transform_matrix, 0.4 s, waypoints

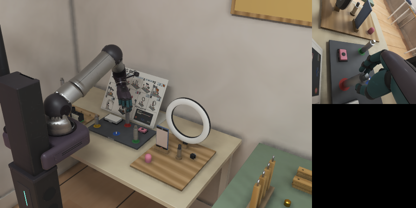R 570 54 869, 0 1 -100, -55 -84 0, 27, tips 15 25 125, 24 67 125, 7 68 125, -10 40 65, -21 39 58. Base. Camera -679 -1016 1781, 72 50 -47, 58 -81 2
matrix: 0.835 -0.550 -0.001 0.570 -0.550 -0.835 0.006 0.054 -0.004 -0.005 -1.000 0.869; gripper: 0.027; thumb: 0.015 0.025 0.125; index: 0.024 0.067 0.125; middle: 0.007 0.068 0.125; ring: -0.010 0.040 0.065; little: -0.021 0.039 0.058
base: 0.000 0.000 0.000

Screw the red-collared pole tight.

matrix: 0.896 0.445 0.001 0.571 0.445 -0.896 0.005 0.055 0.003 -0.004 -1.000 0.869; thumb: 0.015 0.026 0.125; ring: -0.010 0.040 0.066; little: -0.021 0.039 0.059
